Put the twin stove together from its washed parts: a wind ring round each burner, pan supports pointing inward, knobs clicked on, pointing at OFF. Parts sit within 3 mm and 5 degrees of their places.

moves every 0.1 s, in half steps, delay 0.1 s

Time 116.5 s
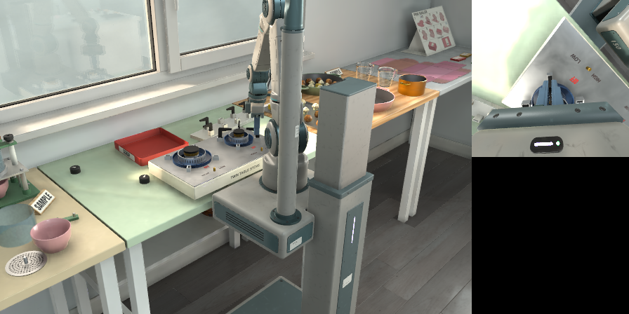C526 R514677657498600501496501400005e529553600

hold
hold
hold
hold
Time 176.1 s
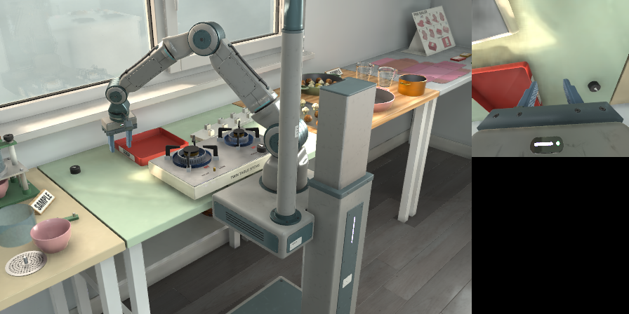C526 R385678628485597521420500440052e471580605

R385530496511490508500
R385530496511490508500
R387530497512490511500
R392528496512490511500
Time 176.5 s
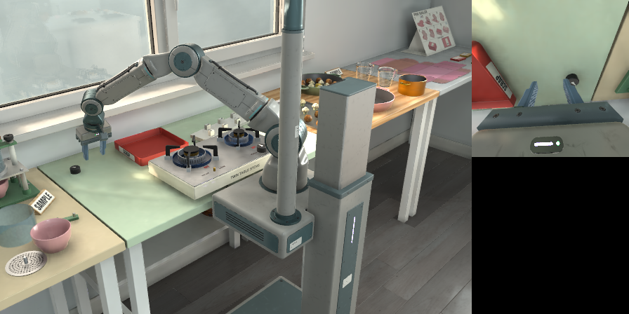C526 R365683627479594526424501435052e459592603

R414522497508492509500
R440516500505494506500
R470508503
hold
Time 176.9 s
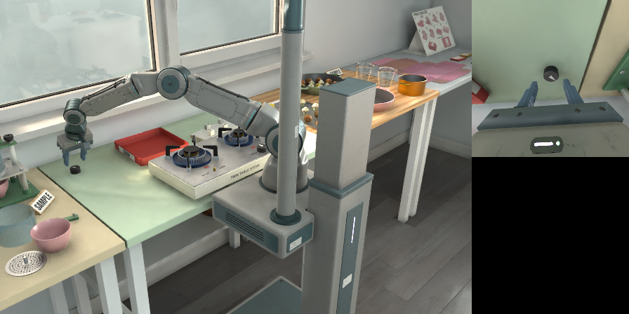C526 R348688626473592529427500432052e448610600

R499498502502500501500
R502498501
hold
hold
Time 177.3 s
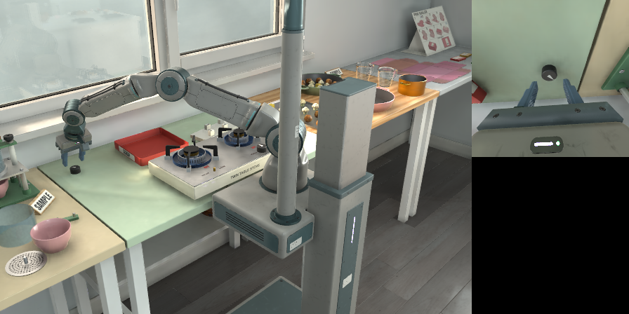C526 R348688626472591530427500432052e448609600

hold
R500498500e502508507
Re502512507
Re503514502
R500496500e504514498
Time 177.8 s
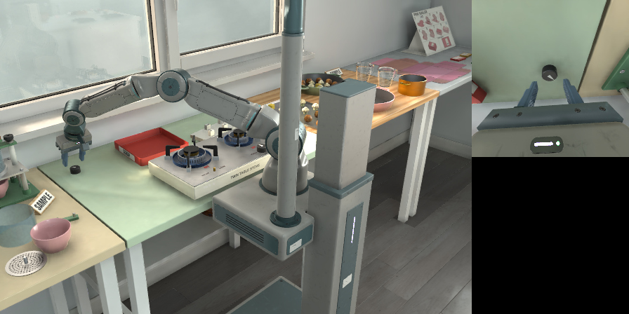C526 R348688626472591530427500432052e449611600

R500498500e504520498
Re506522499
Re506526499
Re506528499
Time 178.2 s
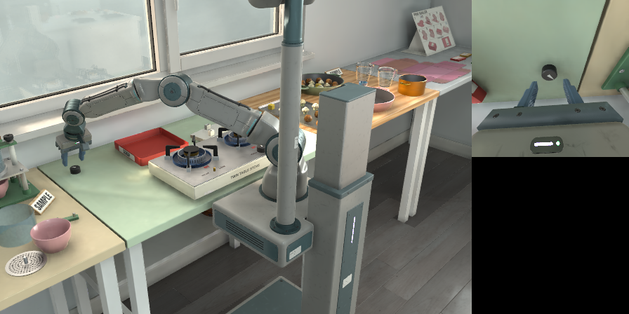C526 R348688626472591530427500432052e450616600

Re506532499
Re506534499
Re504536498
Re502536497
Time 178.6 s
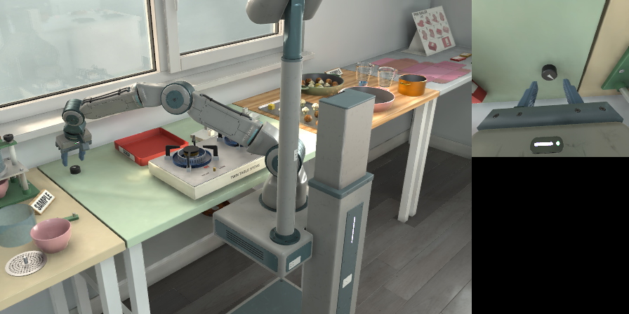C526 R348688626472591530427500432052e451623600

Re502536497
Re501536498
R499500502e501536498
Re500534497
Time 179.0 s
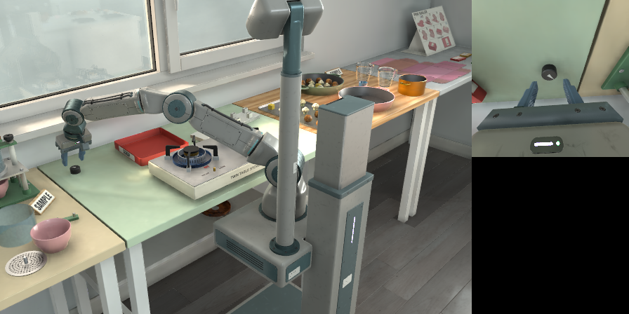C526 R348687626472591530427500432052e452628600

Re500532497
Re500528497
hold
R500502500e498516499
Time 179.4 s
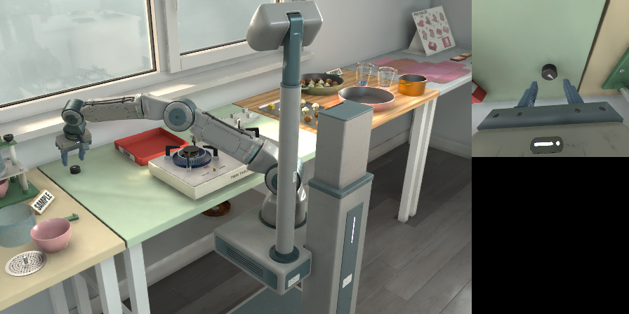C526 R348688626472591530427500432052e452635599

Re498514499
hold
hold
hold
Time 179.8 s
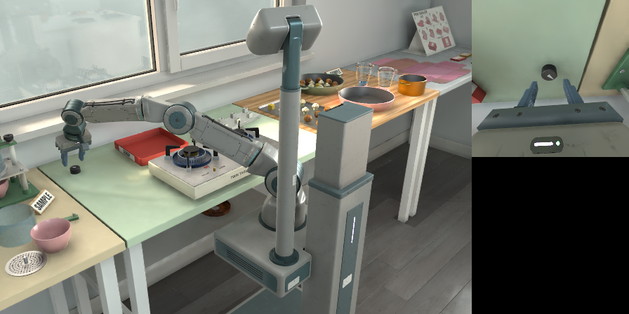C526 R348688626472591530427500432052e452637599

hold
R503516500
R504530498
R504536498
